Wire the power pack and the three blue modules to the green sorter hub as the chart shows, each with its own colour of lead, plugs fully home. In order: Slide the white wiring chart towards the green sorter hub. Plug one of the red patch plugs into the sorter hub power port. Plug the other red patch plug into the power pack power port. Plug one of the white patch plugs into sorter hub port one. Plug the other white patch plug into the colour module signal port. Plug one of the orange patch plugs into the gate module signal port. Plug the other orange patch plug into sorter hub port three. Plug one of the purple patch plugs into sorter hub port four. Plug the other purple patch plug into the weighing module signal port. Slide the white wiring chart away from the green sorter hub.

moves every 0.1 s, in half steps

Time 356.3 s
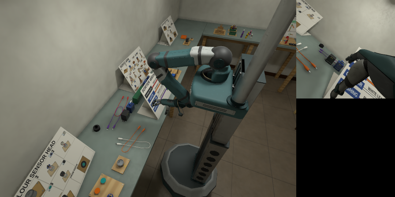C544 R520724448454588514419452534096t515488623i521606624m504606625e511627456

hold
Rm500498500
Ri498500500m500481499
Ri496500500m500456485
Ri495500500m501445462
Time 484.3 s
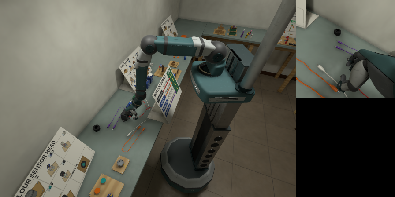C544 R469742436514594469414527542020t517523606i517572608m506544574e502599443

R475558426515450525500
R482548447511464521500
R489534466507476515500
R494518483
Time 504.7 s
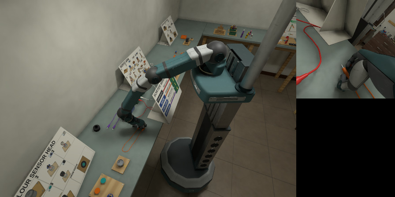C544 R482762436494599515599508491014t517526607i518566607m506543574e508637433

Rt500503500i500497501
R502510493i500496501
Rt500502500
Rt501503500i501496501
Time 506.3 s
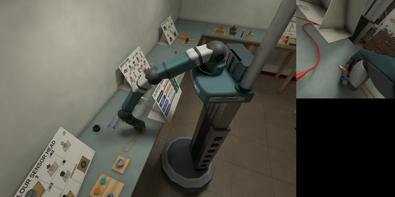C544 R482764435491598515599510491000t517535605i519555607m506543567e508637432

R500498500m500500497
R500478500
R501458502503506503500m500501498
R501456504513522506500t501510495i502490493
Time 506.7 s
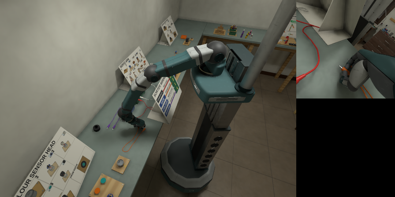C544 R482760435490598516599511489000t517535605i519555608m506544564e506631432

R502464506520538510500
R501474508528554514500t502512494i503488492m500501499
R501482510534566518500t502514493i503486491
R500486513534572518500t503516491i504484488
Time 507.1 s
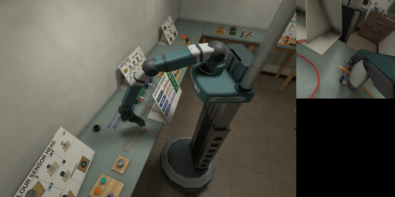C544 R482753437491592539587527458000t517535605i519555607m506545563e504622432

R501486515532574519500t503518490i504482487
R497484516529576518500t504520488i505480485
R497486516527578516500t503520488
R494484515527582516500
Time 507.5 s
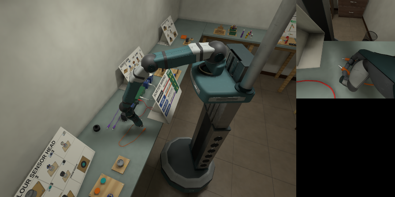C544 R482750441507580559549549427000t518535605i519555607m506545563e503617434

R495484516524584515500
R493484517522584516500
R493484517522586514500
R491482518519588513500
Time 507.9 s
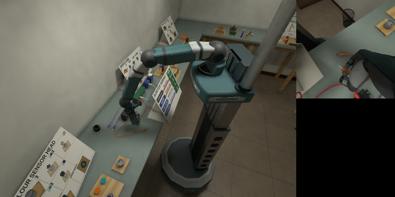C544 R482746444537572559494565424000t517535605i519555608m506545563e502612438

R492482520519588513500
R492484522517590513500
R494482521515590512500
R494482521513590513500
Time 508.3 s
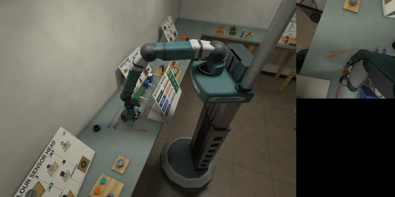C544 R482742447562571534446570454000t517535605i519555608m506545563e502606445

R497482522512590511500
R497480522510592511500
R499480522508592512500
R501482521508590512500
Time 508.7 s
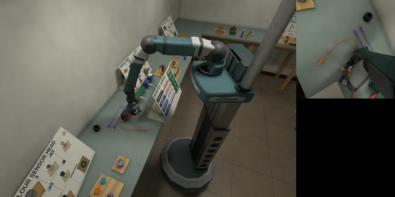C544 R481739451566575495425566505000t517535605i519555608m506545563e503599452

R503482520506590511500
R502486525504590511500
R503494528502592512500t503518490i504482486
R504502532502590512500t503520489i505480484
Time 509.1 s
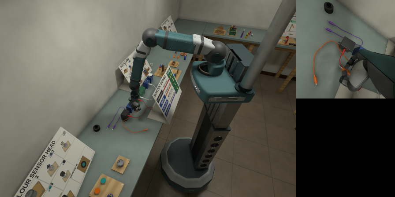C544 R481736455543581460440559554000t517535605i519555608m506545563e504593458

R506510536499590511500
R505520540497588511500
R504530545497588511500
R505538547496586512500
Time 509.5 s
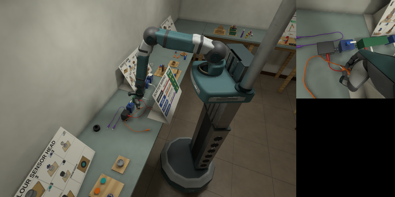C544 R480740462503582443481557580000t517536606i519555608m506545563e506595465

R503540547496582512500
R502542544496572512500
R502544537495558510500
R497544524498536507500
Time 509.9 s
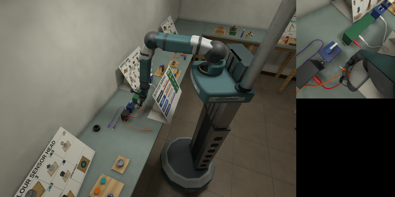C544 R479749471467579448519560578000t517536606i519555608m506545563e507604470

R494538515499516503500
R494524508t503518490i505481485
Rt503514493i504484488m500500499
Rt502510496i503488491m500501498
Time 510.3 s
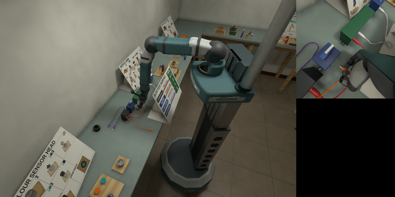C544 R478754473462578450524561576000t518535606i519555608m506545563e507609471

Rt501507498i502490493
Rt501507497m500501500
Rm500499501
hold
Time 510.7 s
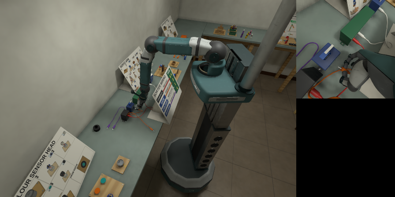C544 R478754473462578450524560576000t517535606i523555607m506546562e507609471

hold
hold
hold
Rt503508497
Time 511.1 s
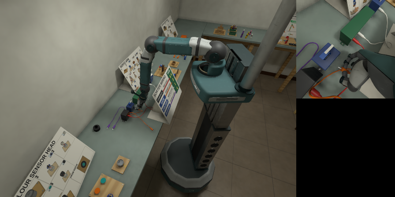C544 R478754473463578450524560576000t517535606i523554607m506545562e507609471

R500500500499502496500
R498500501495506491500
R494500502494508487500
R494500502492510484500
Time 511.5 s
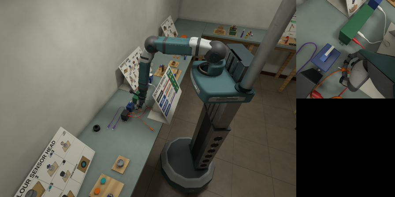C544 R477754473466579449532561573000t517535606i523554607m506545562e507609471

R494500502492510484500
R496500501494510483500t504508496i498490492
R496500501494508483500
R495500504494510483500
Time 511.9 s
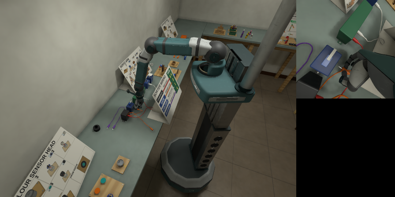C544 R477754473472580447544559567000t518534606i521555607m506545562e507611471

R493500504494508483500
R489500504496506487500
R491500503497504492500
R496500501499502496500
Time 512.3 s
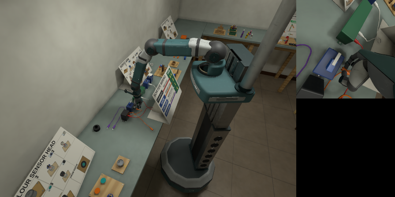C544 R475755474476581447552557564000t519534606i520555607m506545562e507613471

hold
R500500500
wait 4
R500500500502498506500
R501500502504494511500
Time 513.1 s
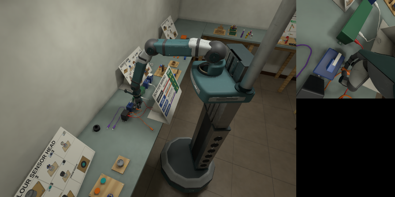C544 R475755474476581447551557564000t519534606i520555607m506545562e507613471

R501500502505490515500
R500500500506490517500
R500500500505490515500
R500500500505490515500
